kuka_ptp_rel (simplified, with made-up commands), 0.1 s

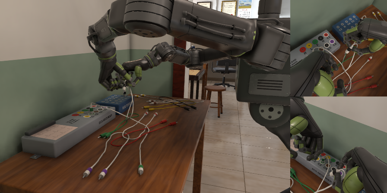R joints 72 36 -75 115 34 -58 77, 518 7 148, 20 44 -88, 93 20 32, 1, tips 18 35 107, 19 57 108, 6 45 62, -10 42 56, -22 41 51. L joints 108 40 -110 90 125 -60 33, 474 93 161, -57 -34 -75, -81 37 45, 13, tips 18 -27 106, 18 -67 107, 6 -44 74, -10 -40 66, -21 -39 60. Torso joints 337. Base. Camera 133 888 333, 31 -92 -23, -95 -32 1

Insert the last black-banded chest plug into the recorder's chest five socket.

R: PTP_REL {A1 3.67, A2 -3.50, A3 -1.67, A4 -5.62, A5 4.91, A6 -1.43, A7 -6.79}
R: GRIP(0.1)
L: PTP_REL {A1 5.19, A2 4.99, A3 -2.43, A4 7.63, A5 -6.60, A6 0.41, A7 3.33}
L: GRIP(12.7)
